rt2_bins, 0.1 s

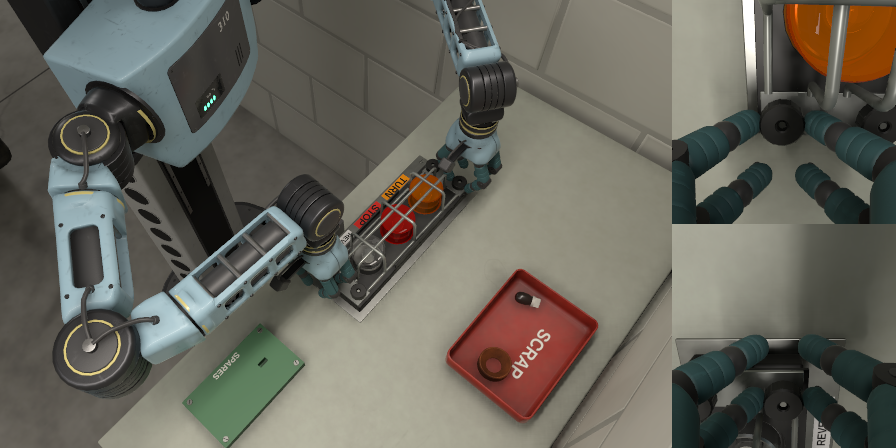R 372 -187 47, 0 0 -100, -95 30 0, 16, tips 19 -16 131, 19 16 131, -19 19 131, -19 -20 131. L 523 94 48, 0 0 -100, -95 30 0, 23, tips 19 19 131, 19 -21 131, -19 -15 131, -19 15 131. Base. Camera 596 -530 927, -24 44 -87, 91 40 -5

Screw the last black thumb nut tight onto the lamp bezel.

0 126 128 128 129 129 93 248 128 131 127 128 124 126 128 124 126 128 132 127 131 127 127 128 128 92 240 128 125 127 128 133 126 128 133 127 128 123 126 128 128 128
